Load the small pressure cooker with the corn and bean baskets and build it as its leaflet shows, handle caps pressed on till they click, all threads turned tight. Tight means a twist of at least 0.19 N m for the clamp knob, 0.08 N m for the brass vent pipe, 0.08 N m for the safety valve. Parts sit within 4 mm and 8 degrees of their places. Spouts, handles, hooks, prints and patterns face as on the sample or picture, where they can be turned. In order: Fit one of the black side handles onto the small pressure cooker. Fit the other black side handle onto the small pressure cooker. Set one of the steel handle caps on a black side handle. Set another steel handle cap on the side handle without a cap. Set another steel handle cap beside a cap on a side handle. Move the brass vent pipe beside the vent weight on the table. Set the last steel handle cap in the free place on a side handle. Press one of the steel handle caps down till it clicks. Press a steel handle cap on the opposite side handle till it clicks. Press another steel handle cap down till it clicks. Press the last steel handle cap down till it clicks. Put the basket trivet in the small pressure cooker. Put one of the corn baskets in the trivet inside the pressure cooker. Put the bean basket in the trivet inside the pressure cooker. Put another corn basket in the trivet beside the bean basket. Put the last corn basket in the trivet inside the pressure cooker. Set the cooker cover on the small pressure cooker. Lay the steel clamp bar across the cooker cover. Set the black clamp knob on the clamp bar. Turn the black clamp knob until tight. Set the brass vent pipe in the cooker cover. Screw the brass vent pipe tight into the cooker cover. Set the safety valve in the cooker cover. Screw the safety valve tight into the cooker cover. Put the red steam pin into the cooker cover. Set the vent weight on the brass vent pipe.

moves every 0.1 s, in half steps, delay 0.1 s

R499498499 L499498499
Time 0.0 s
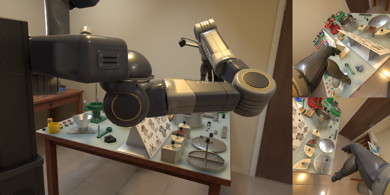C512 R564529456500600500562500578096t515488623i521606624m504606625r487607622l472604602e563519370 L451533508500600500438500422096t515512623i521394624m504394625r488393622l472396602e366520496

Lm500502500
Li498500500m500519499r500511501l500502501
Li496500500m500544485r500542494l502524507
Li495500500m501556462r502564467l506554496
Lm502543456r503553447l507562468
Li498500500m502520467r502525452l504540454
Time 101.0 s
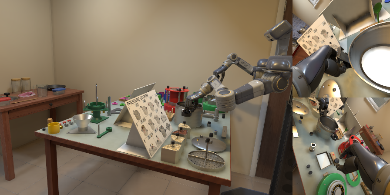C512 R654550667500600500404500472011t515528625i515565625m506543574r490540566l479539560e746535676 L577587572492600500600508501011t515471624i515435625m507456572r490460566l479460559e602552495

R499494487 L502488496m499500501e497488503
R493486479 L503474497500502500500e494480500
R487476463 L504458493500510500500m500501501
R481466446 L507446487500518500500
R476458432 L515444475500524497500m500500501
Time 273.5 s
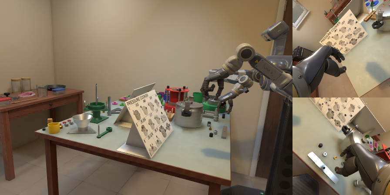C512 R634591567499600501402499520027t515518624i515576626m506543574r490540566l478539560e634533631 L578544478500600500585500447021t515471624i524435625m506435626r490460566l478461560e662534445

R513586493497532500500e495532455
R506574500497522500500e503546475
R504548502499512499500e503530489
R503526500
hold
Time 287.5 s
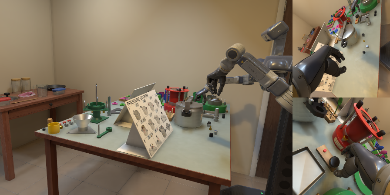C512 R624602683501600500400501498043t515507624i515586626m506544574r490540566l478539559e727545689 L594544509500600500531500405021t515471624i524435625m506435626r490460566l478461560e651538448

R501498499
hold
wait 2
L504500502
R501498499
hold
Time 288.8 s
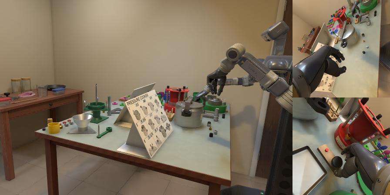C512 R623607682501600500400501497043t515507624i515586626m506544574r490540566l478539559e726547688 L595544510500600500532500405021t515471624i524435625m506435626r490460566l478461560e651538448

R501522499
hold
R501500499
hold
hold
Rt500505500i500497500
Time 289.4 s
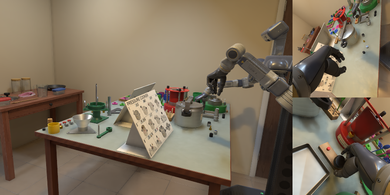C512 R623611681500600500400500497043t515507624i515586626m506544574r490540566l478539559e726551687 L595544510500600500532500405021t515471624i524435625m506435626r490460566l478461560e651538448

Rt500506500
R503500500i500497500
Rt500504500i500496500
Rt500503500i500496500
Rt500503500i500496500
Rt500503500i500495500
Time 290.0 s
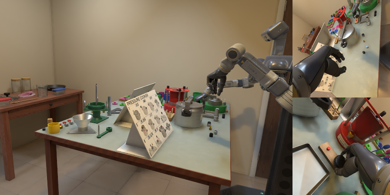C512 R623611681499600500400499497033t515514624i515581626m506544574r490540566l478539559e726551687 L595544510500600500532500405021t515471624i524435625m506435626r490460566l478461560e651538448

Rt500504500i500495500
Rt500504500i500494500
Rt500499500i500497500
Rt501508499i501490498m500500499r500500499
Rt501519497i502481496m500500497r500500497l500500497
Rt502527494i503475493l501500497
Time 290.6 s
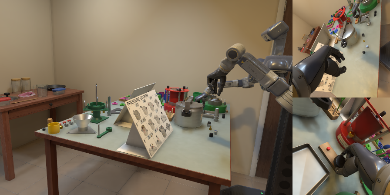C512 R623611681499600500400499497028t515516624i515575626m506544574r490540566l478539559e726551687 L595544510500600500532500405021t515471624i524435625m506435626r490460566l478461560e651538448

Rm500500497r500500497
Rt502528493i503474493m500500497r500500497l501501498
Rt502527493m500500497r500500497l501501498
Rm500500497r500500497l500500498
R501496499m500500497r500500497l500500498
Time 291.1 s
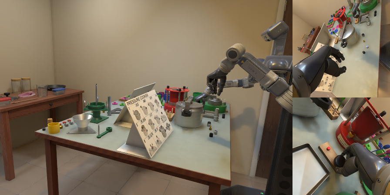C512 R623611681500600500400500497026t515518624i514574625m506544569r490540561l479540555e726551687 L595544510500600500532500405021t515471624i524435625m506435626r490460566l478461560e651538448

R501486499
R501470501500498500500i504473492m500500497r500501497l500501498
R501448501500488500500e498468510
R501430499500476500500e493458513
R501418499500468500500m500501498r499501499l500501499 L503500500
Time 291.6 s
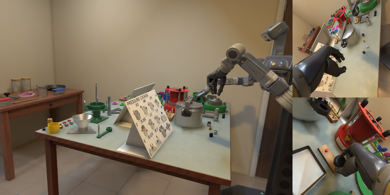C512 R623601682500600500401500488025t515519624i514574625m506544565r491541557l479541552e726545689 L595544510500600500532500405021t515471624i524435625m506435626r490460566l478461560e651538448

R501416499500466500500
R501416499500464500500
R501416499500464500500r500502499l500500499e474468511
R501416499500464500500e471464511
R500418497499464499500e470466509
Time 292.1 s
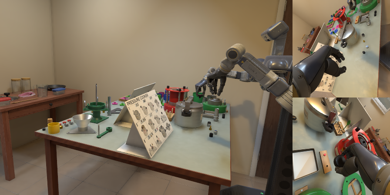C512 R623577681500600500411500455026t515519624i514574625m506545563r490543556l478542551e721536691 L595544510500600500532500405021t515471624i524435625m506435626r490460566l478461560e651538448

R497426491499466499500e459470509
R493436484500466500500e455472507
R489446474500464500500e450476506
R484456466500464500500e449476505
R478468454500466500500
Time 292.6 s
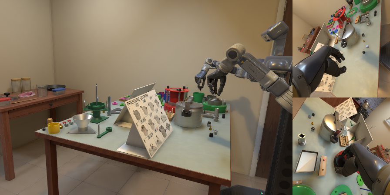C512 R620562677500600500429500430026t515519624i514574625m506545563r490543556l478542551e712530693 L595545510499600500532500405021t515471624i524435625m506435626r490460566l478461560e651538448

R474478447500466500500
R472488439500466500500
R466494430500466500500t500526493e428494491
R463500427500466500500e424492487
R465502426500464500500e425496483
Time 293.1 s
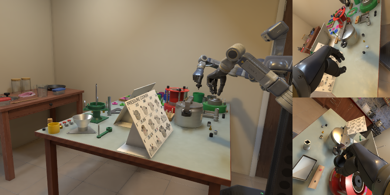C512 R612557660500600500456500410026t514519624i514574625m506545563r490543556l478542551e695527692 L595544510500600500532500405021t515471624i524435625m506435626r490460566l478461560e651538448

R465500426500464500500e423498477
R465500426500466500500e420496471
R465500426500466500500e420494466
R466500427500464500500e419494459
R465502426500464500500e420496452
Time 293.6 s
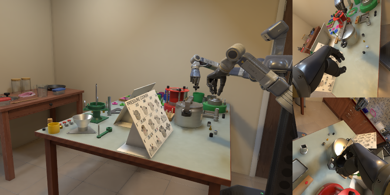C512 R601558639501600500489500401026t513519624i514574625m506545563r490543556l478542551e674526685 L595544510500600500532500405021t515471624i524435625m506435626r490460566l478461560e651537448

R463500427499466501500e419496444
R463498427499466501500t503526493e425492439
R466500427501466501500
R466500427501464501500
R466500430500466500500
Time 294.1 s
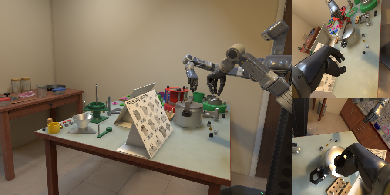C512 R590558619500600500523500403026t514519624i514574625m506545563r490543556l478542551e653524669 L595544510500600500532500405021t515471624i524435625m506435626r490460566l478461560e651537448

R470500440500470500500
R477502450499476501500
R485508464500480503500
R492514477501482501500
R497518489500488500500
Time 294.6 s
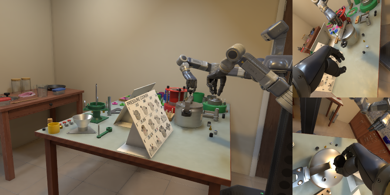C512 R583560604500600500547500412026t514519624i514574625m506545563r490543556l478542551e639523648 L595545509500600500532500405021t515471624i524435625m506435626r490460566l478461560e651537448

R500522497
R503514503
hold
R504498502
hold
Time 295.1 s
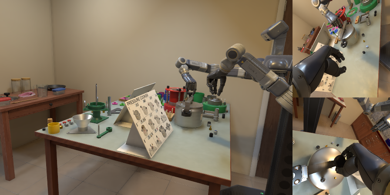C512 R583564603500600500550500413026t514519624i514574625m506545563r490543556l478542551e638524645 L595544510500600500532500405021t515471624i524435625m506435626r490460566l478461560e651537448

R503498500500498500500
hold
R504502502
R507508504496500498500
R506510506493500498500
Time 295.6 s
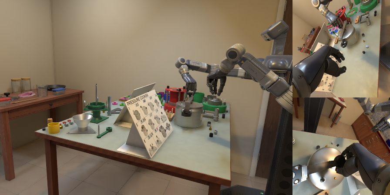C512 R583564603501600500551500414026t514519624i514574625m506545563r490543556l478542551e637524644 L595545509500600500532500405021t515471624i524435625m506435626r490460566l478461560e651537448

R504510504
R504508502e501498501 Le497502500
R504508502
R503504500
hold
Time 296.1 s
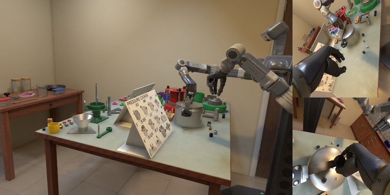C512 R583567604501600497551497414026t514519624i514574625m506545563r490543556l478542551e638526645 L595544509500600500532500405021t515471624i524435625m506435626r490460566l478461560e651538448

hold
R504504502500524500500
R504504502500552500500
R503504503500576500500e548518587
R503504503499594501500
R503504503499604501500e569504589
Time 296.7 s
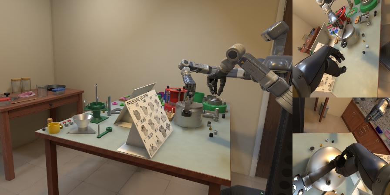C512 R583567603500600498519498402026t514518624i514574625m506545563r490543556l478542551e644528658 L595545509500600500532500405021t515471624i524435625m506435626r490460566l478461560e651538448

R501502501497604500500
R501502501497594500500e554458551
R501502501499584501500e539430529
R501502501499580501500
R503502503499576501500
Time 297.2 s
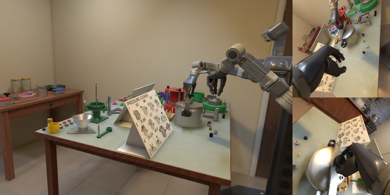C512 R583567603498600499434498425026t513518624i514574625m506545563r490543556l478542551e659519675 L595544510500600500531500405021t515471624i524435625m506435626r490460566l478461560e651538448

R503504503499574501500
R503504500500576500500t504526494e485458473
R504504502500580500500e468502472
R501504501500584500500
R501504501500592500500
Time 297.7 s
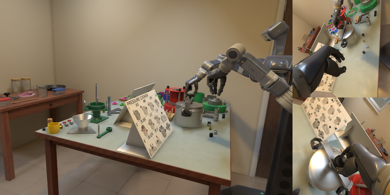C512 R583567603497600500401497488026t513519624i514574625m506545563r490543556l478542551e658506670 L595544509500600500532500405021t515471624i524435625m506435626r490460566l478461560e651538448

R501504501501600501500
R501504501503604500500e440494408
R501504501501604499500
R503504503501604499500e453508404
R504502502503598500500
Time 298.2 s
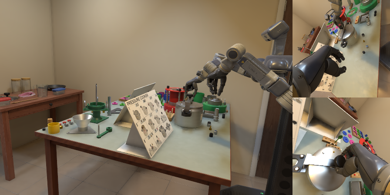C512 R582567604499600502439498579026t513518624i514573625m506545563r490543556l478542551e641505644 L595545509499600500532500405021t515471624i524435625m506435626r490460566l478461560e651538448

R504502502503582500500e471522426
R504504502500560500500e481510443
R504502502500532500500
hold
hold
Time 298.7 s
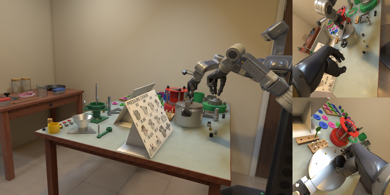C512 R582567604499600503490497599026t513518624i514573625m506545563r490543556l478542551e637507633 L595544509500600500531500405021t515471624i524435625m506435626r490460566l478461560e651537448

Rt505526494i504476494
Rt502513498i502488498
Rt500499500i499500500
R503504500500498500500t499498500i499501500
R503504500500494500500t500497500i500503500
R504502502501476499500t500497500i500503500
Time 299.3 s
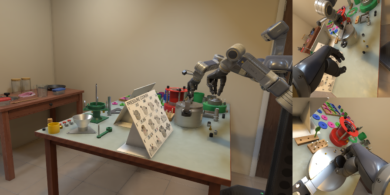C512 R582568604499600503489497599030t513516624i514576625m506545563r490543556l478542551e637507633 L595545509500600500532500405021t515471624i524435625m506435626r490460566l478461560e651538448

R504498502500454500500t501494500i501506500m500499503r500498502l500499502e513484534
R504496502499428499500t501496500m500499507r500499504l500499503
R504498502499408499500t501498500m500498507r500497505l501498506e536472576
R503498503500400500500m500499507r500499506l500500504
R503498500499398499500m500500505r500500504l500500502e546512594
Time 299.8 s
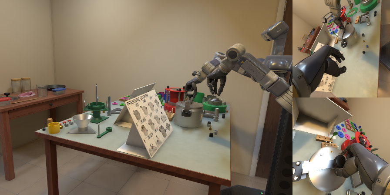C512 R582568604498600502426497567036t514511624i515582625m506543570r490540561l478540556e645501650 L595544510500600500532500405021t515471624i524435625m506435626r490460566l478461560e651537448

R503498500499398499500r500501504l500500502
R501498501497400500500r500500502
R501498501497408500500r500500502e548534570
R501498501499414501500r500499501l501500502
R503498500500418500500
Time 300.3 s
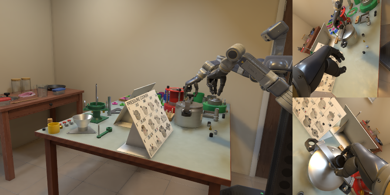C512 R582568604499600500401499490037t515511624i515582625m506543574r490541565l478540558e656508668 L595544510500600500532500405021t515471624i524435625m506435626r490460566l478461560e651538448

R501498501500422500500
R500498503500422500500m500500501l500499501e501558513
R503500503500418500500e492550500
R504500502500416500500
R503498500501410499500e460546467
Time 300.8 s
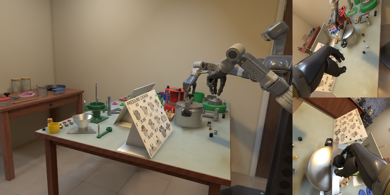C512 R582567604499600499436499424037t515511624i515582625m506543574r490540566l479539560e658522674 L595545510500600500532500405021t515471624i524435625m506435626r490460566l478461560e651538448

R503498500501402499500
R503498500501398501500e437508428
R503500500501398501500
R503498500501408501500
R504498502501426501500
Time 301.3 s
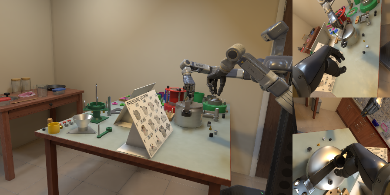C512 R582567603500600499523499403037t515511624i515582625m506543575r490540566l478539560e644528658 L595545509500600500532500405021t515471624i524435625m506435626r490460566l478461560e651538448

R504496504501452501500
R504498504
hold
hold
hold
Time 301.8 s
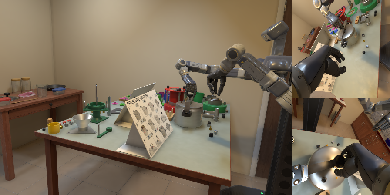C512 R583567604500600500550500413037t515511624i515582625m506543575r490540566l478539560e638526646 L595544510500600500532500405021t515471624i524435625m506435626r490460566l478461560e651538448

hold
hold
R504500502
R504500502500498500500
hold
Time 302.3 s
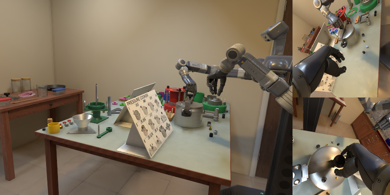C512 R583567604500600500550500413037t515511624i515582625m506543575r490540566l478539560e638526645 L595544509500600500532500405021t515471624i524435625m506435626r490460566l478461560e651538448

hold
hold
R504498502500502500500t501505500i500495500
hold
R504500502500502500500t500505500i500495500
Rt500504500i500495500
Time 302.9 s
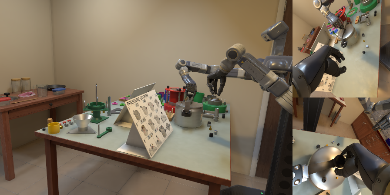C512 R583567604500600500550500413031t515515624i515578625m506543575r490540566l478539560e638526646 L595544509500600500532500405021t515471624i524435625m506435626r490460566l478461560e651538448

R503500503500502500500t500504500i500495500
R503498503500506500500i499500500e501492504
R501498501500524500500i500495499
R501500501499548501500t501511499i502486498m500500497r500501498l501501498
R503500503500576503500t502519496i503478495r500500497
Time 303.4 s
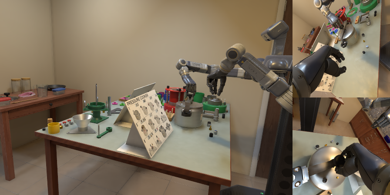C512 R582567603500600500537500407027t515518624i515576625m506543575r490540566l478539560e641527653 L595545509500600500532500405021t515471624i524435625m506435626r490460566l478461560e651538448

R503500503501598501500t502522495i503477494m500500497l501500497e563510595
R503500503500606500500t502523495i502476494m500500497r500500497l500500497
R503498503499604501500m500500497r500500497e558476566
R503498500499596501500t503523495m500500497r500500497l500500498e551442548
R503500500499586501500m500500497r500500497l501501498
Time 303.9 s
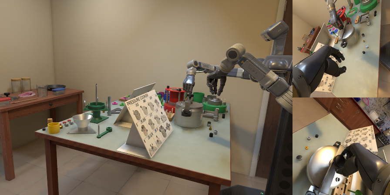C512 R582567604500600501449501414025t514518624i515574625m506543569r490540561l479540556e657522673 L595544510500600500532500405021t515471624i524435625m506435626r490460566l478461560e651538448

R503498500499580501500e521426505
R503500500499578501500m500500497r500501497l500501498
R503500500499578501500e496436476
R503500500499582499500m500500497l500500498e479478473
R503500500499588499500e463510467
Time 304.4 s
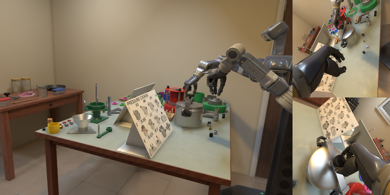C512 R582567604500600501406500466025t514518624i515574625m506544566r490541558l479541553e659506671 L595544510500600500531500405021t515471624i524435625m506435626r490460566l478461560e651538448

R503500500500596500500t504524494m500501498r499501499l500501499
R501500501500604500500
R501500501500608500500e441488412
R503500500500610500500m500501499r500502499l500501499
R503500500500610500500e449502400
